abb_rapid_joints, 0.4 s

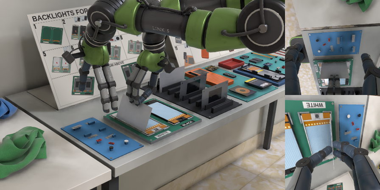R joints -47 21 57 -12 -89 -42, 431 175 881, 2 42 -91, -2 91 42, 0, tips 0 -9 145, 12 8 146, -12 8 146. L joints 21 -12 105 22 -59 145, 431 320 933, -1 0 -100, 99 -15 -1, 126, tips 0 75 145, 12 -74 147, -12 -74 147. Torso joints 812. Base. Camera -379 924 1366, 67 -63 -39, -68 -73 3
T_ROB_R: MoveAbsJ [-46.8,21.4,57.3,-11.7,-88.8,-42.3], vmax, fine, tool0;
T_ROB_R: g_MoveTo 0.0;
T_ROB_R: Set_thumb [0.0,-8.9,144.9];
T_ROB_R: Set_index [11.5,8.4,146.2];
T_ROB_R: Set_middle [-11.5,7.9,146.5];
T_ROB_L: MoveAbsJ [21.1,-12.4,105.1,21.7,-58.8,144.7], vmax, fine, tool0;
T_ROB_L: g_MoveTo 126.1;
T_ROB_L: Set_thumb [0.0,75.2,145.4];
T_ROB_L: Set_index [11.5,-74.1,146.5];
T_ROB_L: Set_middle [-11.5,-74.1,146.5];
Set_torso [811.5];
Set_base [0.0,0.0,0.0];

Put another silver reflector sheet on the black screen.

T_ROB_R: MoveAbsJ [-45.3,19.5,56.2,-12.3,-85.2,-43.1], vmax, fine, tool0;
T_ROB_R: g_MoveTo 27.0;
T_ROB_R: Set_thumb [0.0,-22.0,144.9];
T_ROB_R: Set_index [11.5,21.4,146.2];
T_ROB_R: Set_middle [-11.5,21.3,146.4];
Set_base [0.1,0.0,0.0];
